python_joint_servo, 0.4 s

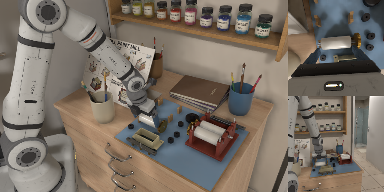R joints -19 19 129 12 19 153, 477 156 61, 20 14 -97, 57 -82 0, 102. Torso joints 356. Camera 295 -613 722, 19 80 -57, 96 -27 -7
arm.servo_j([-0.323, 0.330, 2.253, 0.207, 0.331, 2.666])
arm.gripper.move(0.102)
torso.move(0.356)

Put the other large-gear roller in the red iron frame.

arm.servo_j([-0.324, 0.337, 2.252, 0.211, 0.325, 2.662])
